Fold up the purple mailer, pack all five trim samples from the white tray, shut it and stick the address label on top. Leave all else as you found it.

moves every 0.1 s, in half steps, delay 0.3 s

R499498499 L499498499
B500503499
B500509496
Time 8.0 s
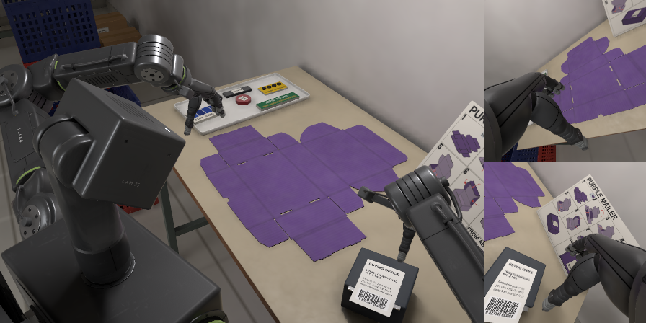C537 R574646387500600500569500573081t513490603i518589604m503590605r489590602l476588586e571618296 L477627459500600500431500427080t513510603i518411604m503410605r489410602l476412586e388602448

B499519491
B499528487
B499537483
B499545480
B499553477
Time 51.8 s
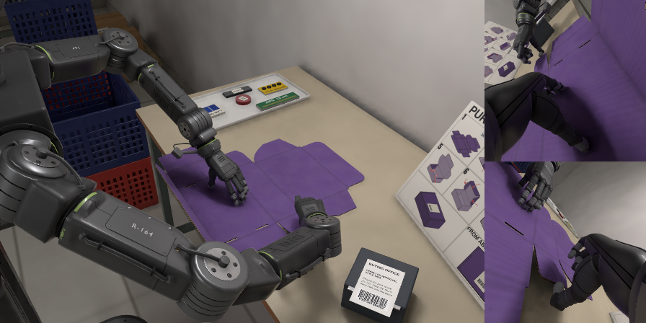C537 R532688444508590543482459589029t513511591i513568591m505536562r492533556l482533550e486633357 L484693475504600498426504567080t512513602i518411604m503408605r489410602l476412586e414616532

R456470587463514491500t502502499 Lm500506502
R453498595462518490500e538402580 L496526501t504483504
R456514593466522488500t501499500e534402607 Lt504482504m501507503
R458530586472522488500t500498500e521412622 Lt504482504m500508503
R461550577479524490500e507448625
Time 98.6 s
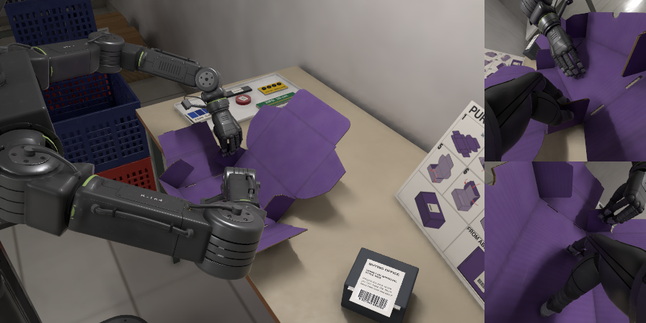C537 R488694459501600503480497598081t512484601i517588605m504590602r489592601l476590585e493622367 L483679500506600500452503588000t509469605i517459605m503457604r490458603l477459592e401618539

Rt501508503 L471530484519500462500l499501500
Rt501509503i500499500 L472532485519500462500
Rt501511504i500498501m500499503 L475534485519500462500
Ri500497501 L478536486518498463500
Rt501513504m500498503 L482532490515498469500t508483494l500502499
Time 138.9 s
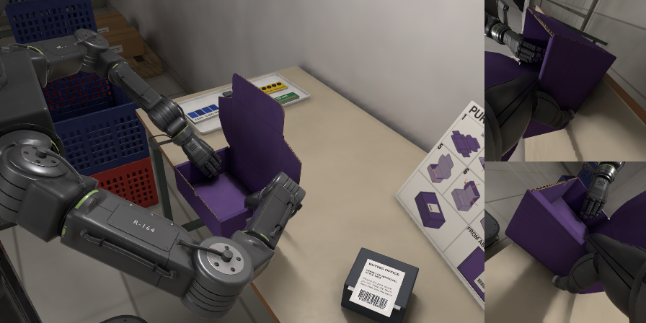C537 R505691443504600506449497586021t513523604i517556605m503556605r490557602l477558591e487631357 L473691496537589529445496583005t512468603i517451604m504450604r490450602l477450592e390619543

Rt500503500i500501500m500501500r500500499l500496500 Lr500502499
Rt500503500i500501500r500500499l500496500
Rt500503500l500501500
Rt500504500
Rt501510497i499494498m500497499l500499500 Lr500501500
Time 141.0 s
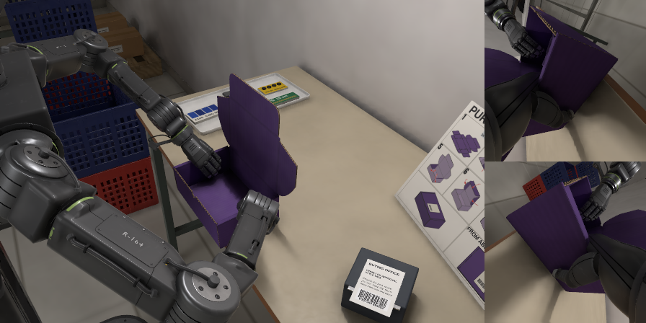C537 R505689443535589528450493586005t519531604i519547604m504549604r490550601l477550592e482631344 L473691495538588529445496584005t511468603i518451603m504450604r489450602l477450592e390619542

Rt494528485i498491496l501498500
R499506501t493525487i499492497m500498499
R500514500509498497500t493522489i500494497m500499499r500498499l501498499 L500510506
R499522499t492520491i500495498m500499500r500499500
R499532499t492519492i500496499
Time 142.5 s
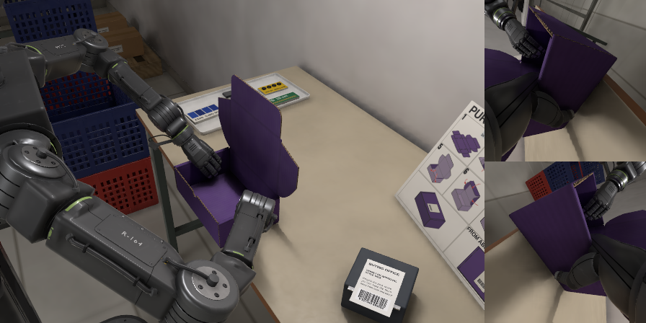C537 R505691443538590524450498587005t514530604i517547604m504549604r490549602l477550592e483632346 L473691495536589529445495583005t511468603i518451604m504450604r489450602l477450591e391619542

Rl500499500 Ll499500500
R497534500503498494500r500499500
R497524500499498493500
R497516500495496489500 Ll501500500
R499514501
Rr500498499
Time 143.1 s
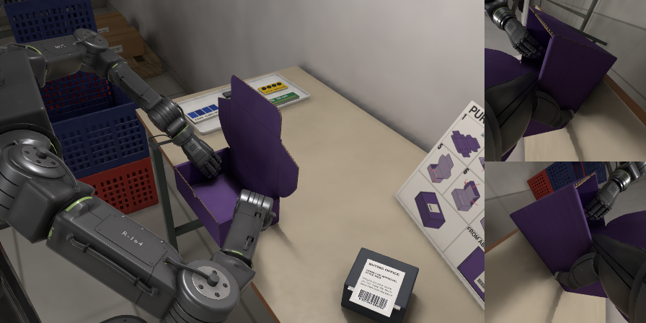C537 R505691443538589523450499587005t513530604i517547604m504548604r490548602l477548592e483632346 L473691495536589529445495583005t511468603i518451604m504450604r489450602l476450591e391619542

hold
R499516501501500496500
Rr500499500
hold
hold
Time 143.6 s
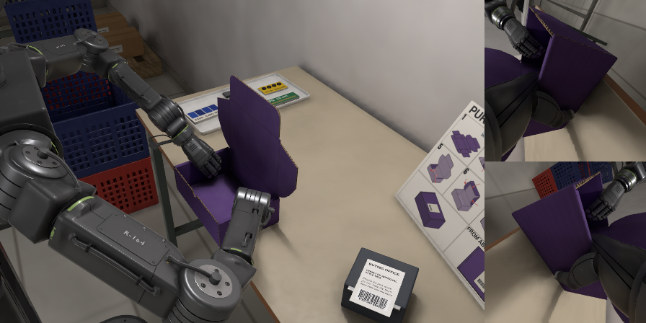C537 R505691443541589521449503586005t514530604i517548604m504549604r490548602l477548592e483631347 L473691495536589529445495583005t511468603i518451604m504450604r489450602l478450591e391619542

R500510500 L503504503
R503506503500500500500 L506498503500500500500
R510504513r500498499 L515498513
R519504526501502499500 L526498527501502499500
R532506542501504499500 L542500546500504497500
R540506553500504497500r500499500 L553500557500506497500
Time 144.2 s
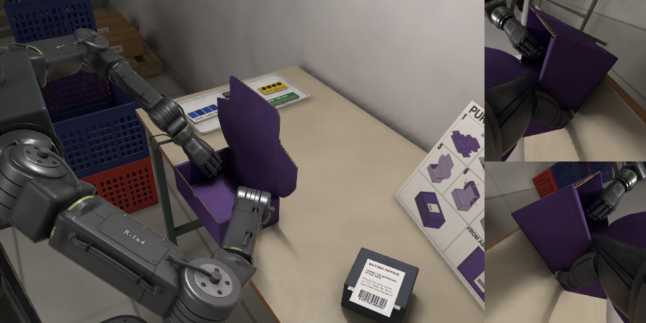C537 R505691444540589520449504586005t514531604i517548604m504549604r490548602l477548592e484631347 L473691496536589529445495583005t512468603i518451604m504450604r489450602l478450591e392618542

R540506553500504497500 L554498559500506497500
R535506547501504499500 L546498550
R522506529r500498499 L529498533
hold
R500504503
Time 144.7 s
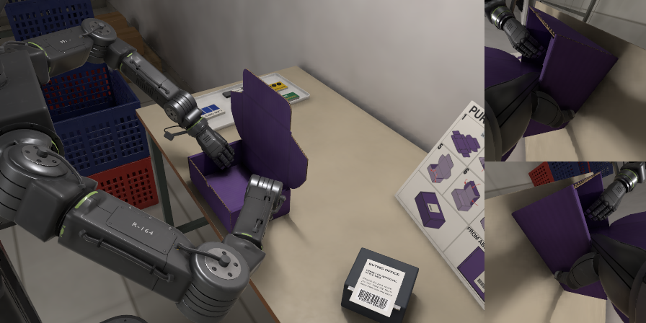C537 R514691454541589518452504588005t514531604i517548604m504549604r490548602l477548592e487633358 L483691507537589527448495585005t512468603i518451604m504450604r489450602l478450591e400610541

Lt502486495i499506498m500504499r501503499
R499506501 L500500500
R499506501501500499500t500515494
hold
Lm500504498
hold
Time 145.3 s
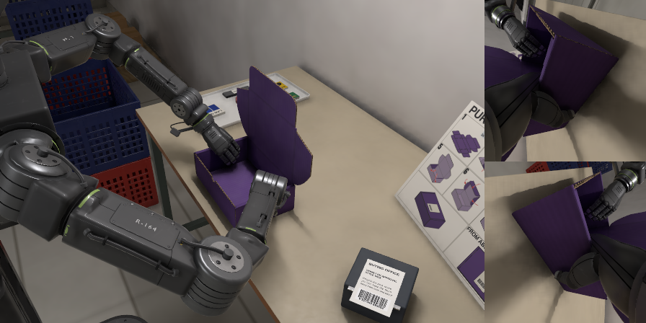C537 R515691455541589518453504588005t514531604i517548604m504549604r489548602l477548592e487634360 L485691509537589528448495585005t512468604i517451604m504450605r490450602l478450592e401609540

hold
L497498497
L496498496
L494498497
hold
L497498497t502485494
hold
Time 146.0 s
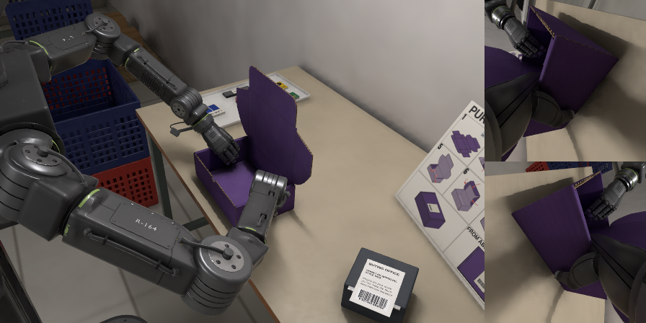C537 R515691456542589518453504588005t514531604i517548604m504549604r489548602l477548592e487634360 L485691509537589528448495585005t512469604i517451604m504450604r490450602l478450591e401609541

hold
R500500500t500511496i500496498r500499500 L500494500t501489496i500504498m500503499r500502499
R501496501499500499500t500504499i500498500m500499500 L500488500t500496499i500501500m500501500r500501500
R500492503t500499500i500501500m500501500r500501500l500501500 L500484500t500501500i500499500m500499500r500499500l500499500
R499482501t500498500i500501500m500501500r500501500l500502500 L499478499t500501500i500499500m500499500r500498500l500498500
R497448500t500498500i500502500m500502500r500502500l500503500 L496444499t500502500i500498500m500498500r500498500l500497500
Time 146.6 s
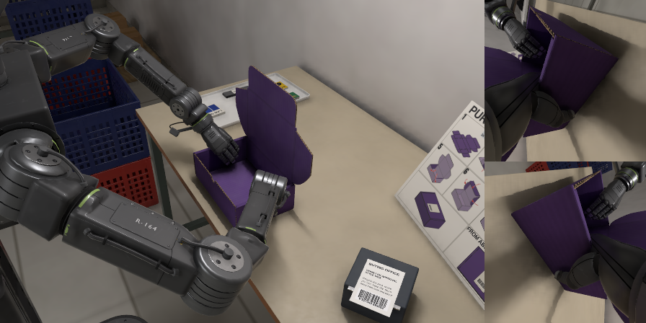C537 R515691456542589518453504588006t514531604i518549604m504549604r489549602l477548592e487634360 L485690509537589528448495585005t512469604i517451604m504450605r490450602l478450591e401608541

R497410497t500498500i500502500m500503500r500503500l500503500 L494406497500498500500t500502500i500497500m500497500r500497500l500497500
R493394484503506503500t500494500i500506500m500506500r500508500l500507500 L480390497497490503500t500507500i500494501m500494500r500494500l500493500
R489400466503514509500t499493500i500507500m500506500r500508500l500510500 L462402495491482506500t501513500i500487501m500489500r500491500l500490500
R484424435503522514500t499493500m500505501r500507500l500507500 L428438497486472508500t501517500i500482501m500484500r500486500l500486500
R480446408504530518500m500503501l500505500 L400472503480466511500t501519500i500480500m500482500r500483500l499482500
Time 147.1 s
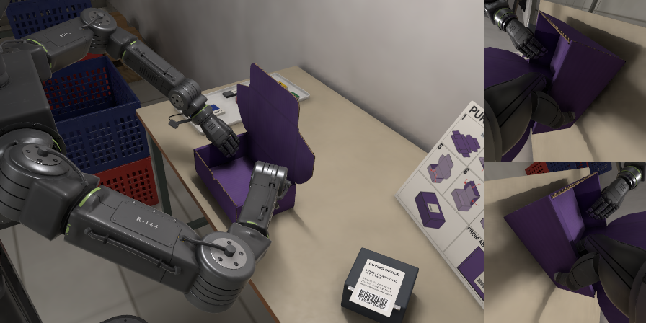C537 R515680456542589518453504588011t514528604i518551605m504552604r489551602l477551592e489629357 L485679509537588528447495585012t511472604i517448604m504447605r490447602l478446592e396602543

R476464389504534521500m500502501e463460393 L377498514477462511500t500519500i500480500m500482500r500485501l499482498
R474472381504538521500 L368510522477460511500t500518500i500484500m500481500r500481500l499484495
R476476378504538524500 L368516533477458511500t500516499i500489500m500485500r500483500l500488495
R478480377504538524500 L372518540476458512500i500494499l500493497
R479484375504538524500i500501501 L375518549477458514500i500497499l500495497
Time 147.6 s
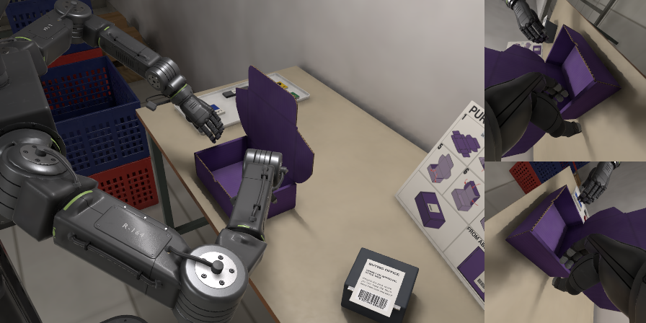C537 R512666439535593513471497596025t513520604i518558605m504558605r489559602l477561592e483620338 L466669510526594524430501571061t512497605i517421605m503424605r490426603l477422591e374601547

R479484375502538523500 L376516556477460514500
R481484377504538521500 L379512565477460514500
R481486377505538523500 L382510570476460512500
R481488377505538523500 L383510575476458512500e384512437
R482490375504538524500 L390510573479460512500e399510439
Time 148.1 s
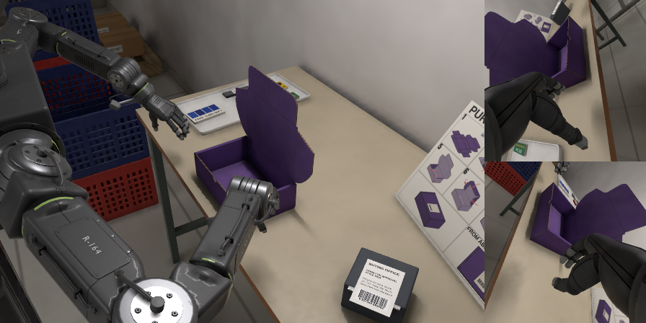C537 R507662412522597508500492600026t513520604i518559606m504558605r489559602l477561592e467608317 L439672520512598513411505546080t512510603i517412604m503412605r490411602l477413586e343604542

R481490374502538523500 L423508550486472508500e434510455
R482492381504536521500 L459504526
R487496415503524514500 L486502508
hold
R499500484500504503500
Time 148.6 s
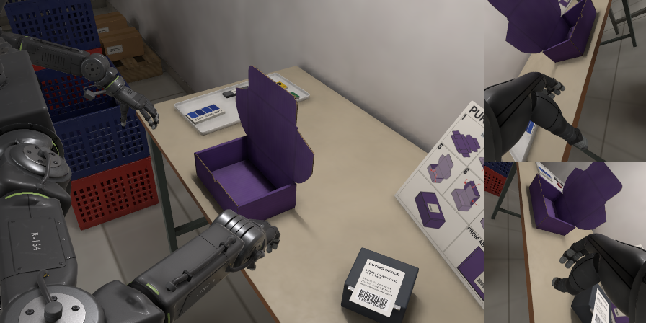C537 R502659386508599508530490595026t513520604i518559606m504558605r489559602l477561592e447592306 L417674533503600500402503521080t512510603i517412604m503412605r490411602l477413586e324606531

R500500497
hold
hold
B499505495
B498512488
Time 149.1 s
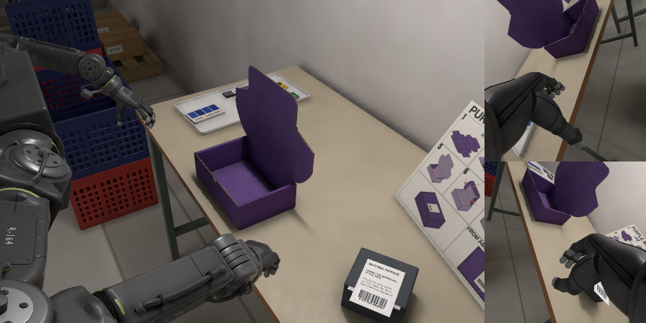C537 R501659378504600508538491592026t513520604i518559606m504558605r489559602l477561592e443589305 L416674534503600500402502520080t512510603i517412604m503412605r490411602l477413586e324606531

B497522478
B497530470
B496539462
B495546454
B494552447
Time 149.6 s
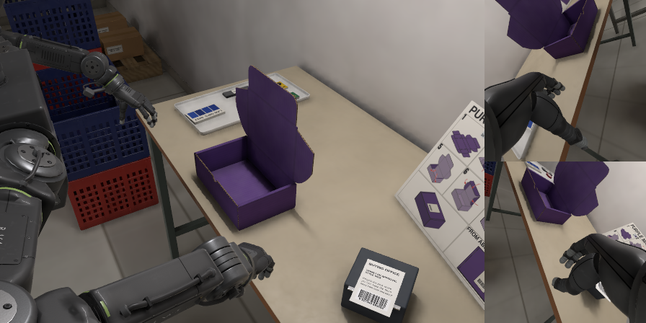C537 R495660377504600508542491590026t513520604i518559606m504558605r489559602l477561592e431589308 L418674537502600500403502524080t512510603i517412604m503412605r490411602l477413586e326606541

B494558442
B495563438
B495566434
L501502504499500501500 B494568432
L501500501 B494569431
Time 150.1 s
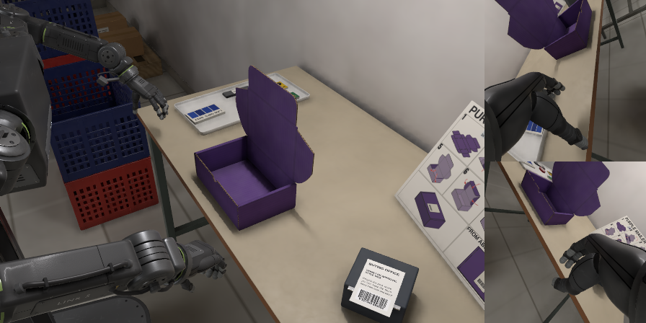C537 R471659379506600507558491581026t513520604i518559606m504558605r489559602l477561592e394589325 L426674551502600500409502542080t512510603i517412604m503412605r490411602l477413586e337606575

B494568432
B494567433
B494564436
B495560440
B495555445
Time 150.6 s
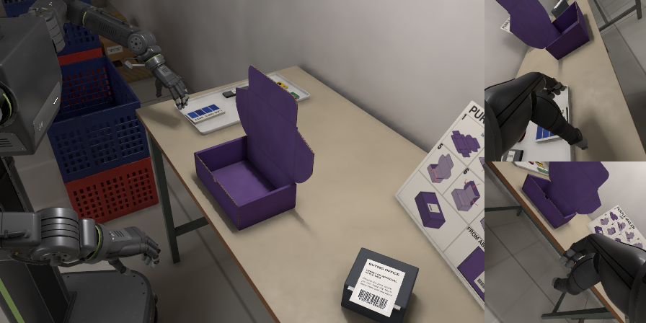C537 R442659390508600505577491563026t513520604i518559606m504558605r489559602l477561592e353589357 L441674568502600499423502564080t512510603i517412604m503412605r490411602l477413586e361606612

B495549451
B495541458
B496534466
B497526474
B498517483
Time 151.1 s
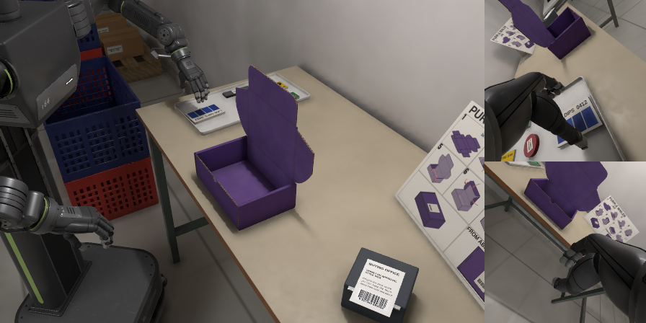C537 R420659404508600503588491546026t513520604i518559606m504558605r489559602l477561592e327589388 L457674578501600498438502578080t512510603i517412604m503412605r490411602l477413586e386606637

B499507492
hold
hold
hold
hold
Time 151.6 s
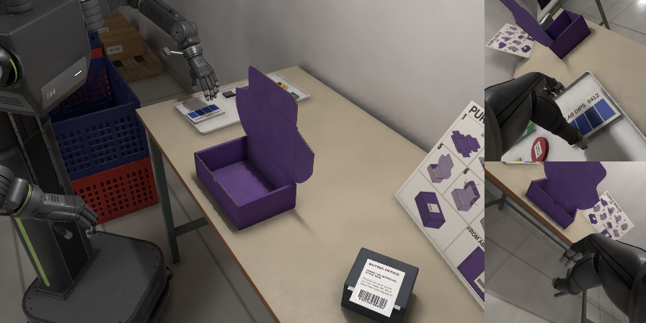C537 R414659409509600503591491540026t513520604i518559606m504558605r489559602l477561592e321589397 L462674581501600498444502582080t512510603i517412604m503412605r490411602l477413586e394606642

hold
L504538499
L507574493
L506592494
L503582497
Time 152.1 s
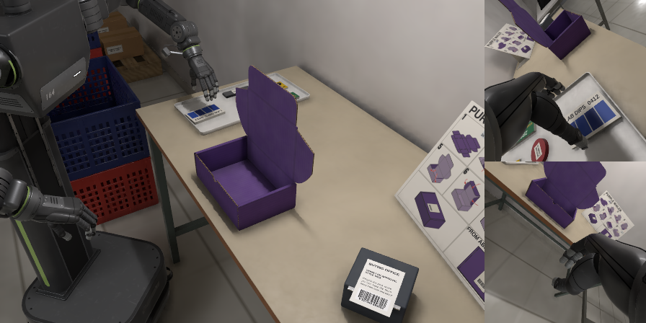C537 R413659409509600503591491540026t513520604i518559606m504558605r489559602l477561592e321589397 L462674580501600498443502582080t512510603i517412604m503412605r490411602l477413586e395606642

L499562501
L497544500
L497524500
hold
hold
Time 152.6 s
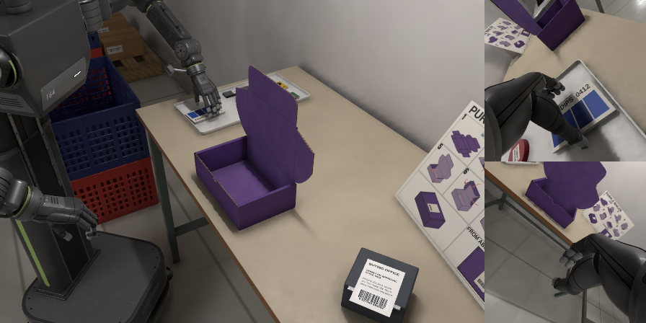C537 R414659409509600503591491540026t513520604i518559606m504558605r489559602l477561592e321589397 L463691579501600498443502582080t512510603i517412604m503412605r490411602l477413586e406606640

hold
Lt501500500
Lt501498501i500506501m500504501r500502500l500501501
Lt500496501i500508501m500506500r500504500l500502502
Lt500492501
Lt500494501i500505500r500504500
Li500505500m500507501r500504500l500502501
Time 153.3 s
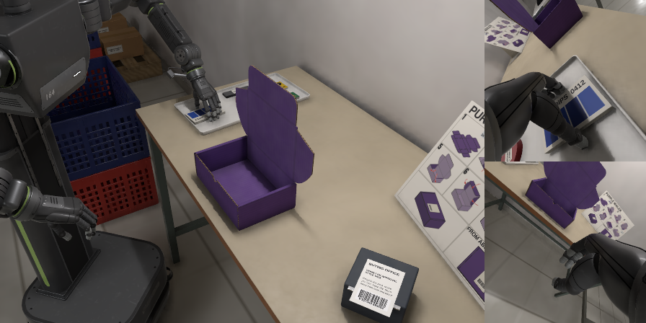C537 R413659409509600503591491540026t513520604i518559606m504558605r489559602l477561592e321589397 L463693579502600498443502582080t512510603i517415605m503412605r490412602l477413586e407606640

Li500505500r500504500
Li500505500m500506501r500504500
Lt500502500i501500500m500506500r500504500
Lr500504500l500501501
Lm500506500r500504500
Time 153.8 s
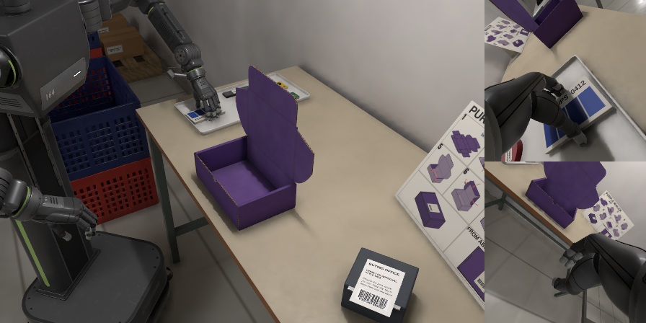C537 R413659409509600503591491540026t513520604i518559606m504558605r489559602l477561592e321589397 L463693579502600498444503582074t512507604i517423605m503417605r490419602l477416588e407606640

Li500499500m500506501r500504500l500502501
Lt501500500m500506501r500504500l500504502
Lr500504500l500504502
Lr500504500l500504502
Lm500505500r500504500l500504502
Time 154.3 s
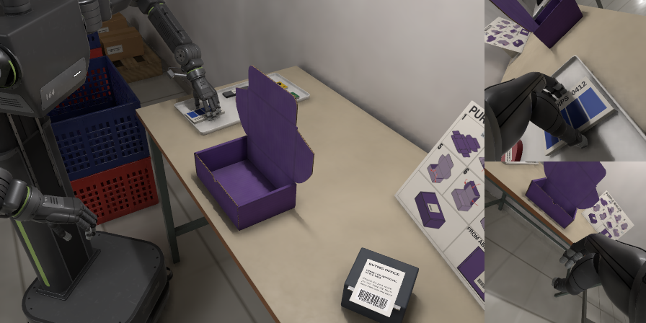C537 R413659409509600503591491540026t513520604i518559606m504558605r489559602l477561592e321589397 L463693579502600498444503582074t512509603i518423605m503421605r490425602l477419589e407606640

Lr500500499l500504501
Lm500505500r500499500l500505501
Lm500505500l500504500
Ll499501499
Lm500505500l499499499
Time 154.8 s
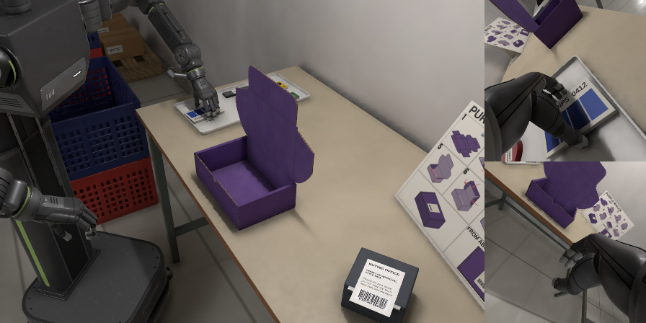C537 R413659409509600503591491540026t513520604i518559606m504558605r489559602l477561592e321589397 L463693579502600498444503582073t512509603i518423605m503424605r490427602l478428592e407606640

Lm500505501l499498498
Lm500505501
hold
Lm500505500l499502499
Ll500505500
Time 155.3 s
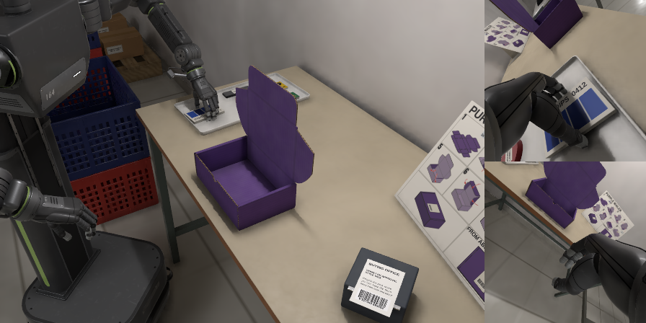C537 R413659409509600503591491540026t513520604i518559606m504558605r489559602l477561592e321589397 L463693579502600498444503582072t512509603i518423605m503427605r490427602l478431592e407606640

Ll500506500
Lt500490502i500503500m500501500l500497500
Lt500482503i500508500m500503500r500501500
Lt501474503i499511501m500506500r500502500
Lt501475502i499510500m500508499r500503500l500498500
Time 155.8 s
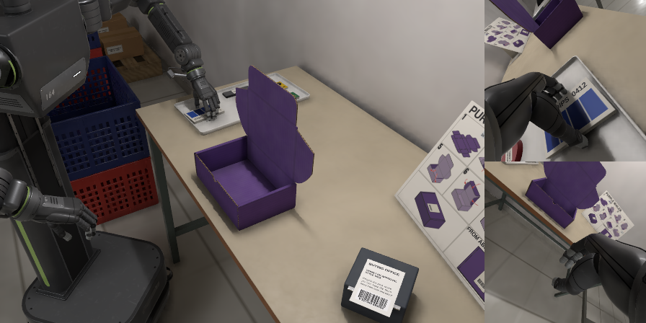C537 R413659409509600503591491540026t513520604i518559606m504558605r489559602l477561592e321589397 L463693579502600498444503582071t512509604i518423605m503427605r490427602l477434592e407606640

L499498499m500510499r500504500
L496468487500502500500i500510500
L495436469500504500500l500501500
L497426436500506500500t499477501
L499436407500506500500
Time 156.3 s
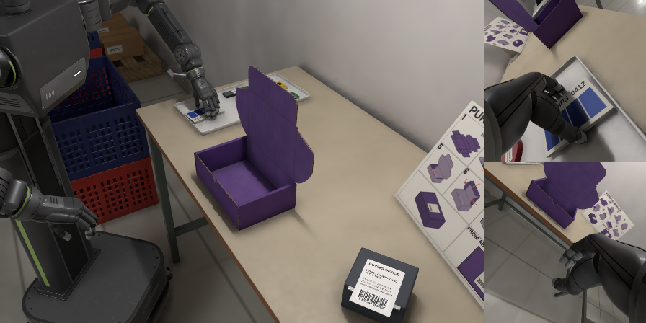C537 R414659409509600503591491540026t513520604i518559606m504558605r489559602l477561592e321589397 L463692578501600498444502583065t513504605i517426606m503427605r489427602l477429592e406606640

L507452387500506500500
L515460380500506500500
L520466377
L525470379t498478501
L527472379497502500500
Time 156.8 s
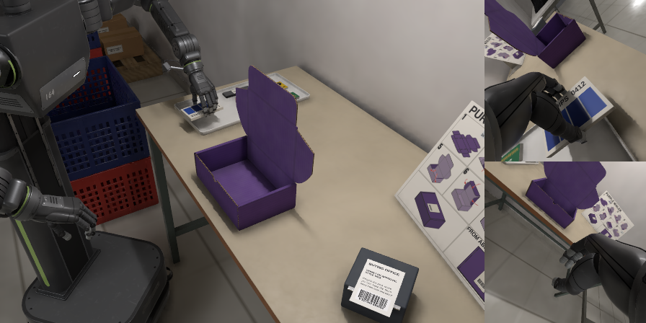C537 R413659409509600503591491540026t513520604i518559606m504558605r489559602l477561592e321589397 L464679559501600499448501585065t514504605i518426606m503427605r489427602l477430592e415605637

L532472380
L536474382499504499500
L539476382
L541478382
L546480383t497478501
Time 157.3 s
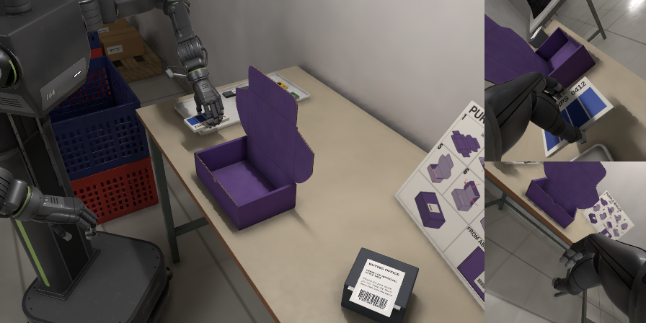C537 R413659409509600503591491540026t513520604i518559606m504558605r489559602l477561592e321589397 L471673532500600499449501586065t513504605i518426606m503427605r489427602l477430592e439604621

L547480385499502499500e565494392
L550480385e557492389
L551482386e548494386
L555484388e540494386
L557486389
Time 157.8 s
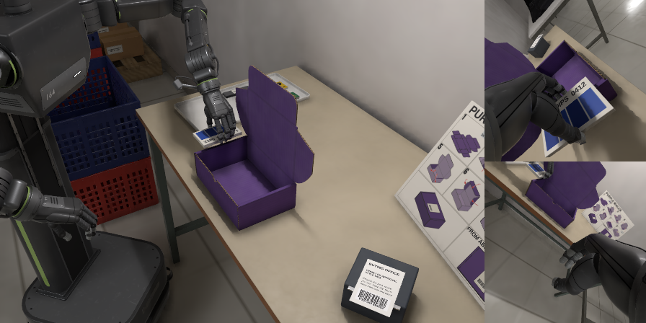C537 R414659409509600503591491540026t513520604i518559606m504558605r489559602l477561592e321589397 L481669506500600499451501587065t511504604i518427606m503427605r489427602l477430592e455603598

L560488389499502499500
L561494391t500478501
L558500399
L542502431
L522500468497500497500
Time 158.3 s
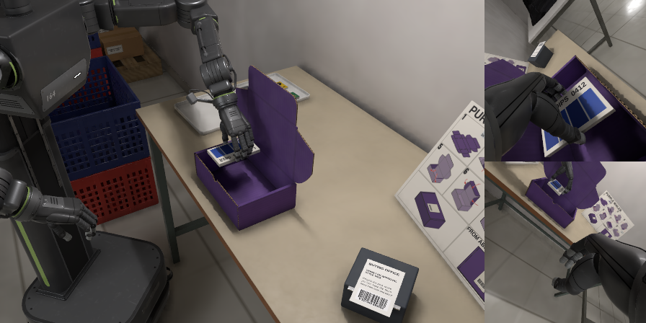C537 R413659408509600503591491540026t513520604i518559606m504558605r489559602l477561592e321590397 L493666481500600499452501588065t511504604i518427606m503427605r489426602l477430592e462604572

hold
hold
hold
hold
hold
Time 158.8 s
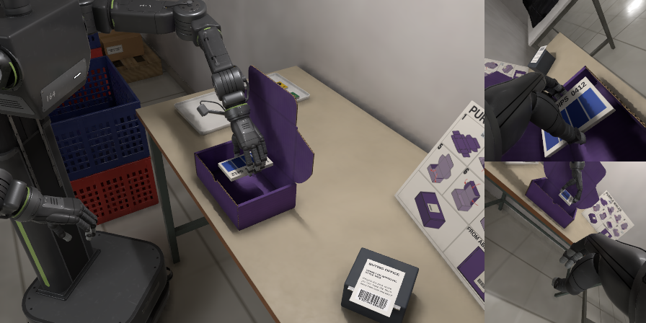C537 R413659409509600503591491540026t513520604i518559606m504558605r489559602l477561592e321590397 L498667472500600498452502588065t512504604i518427606m503427605r489427602l477430592e462606562

L500498503
L500498506
hold
Lt501479501m501509499
hold
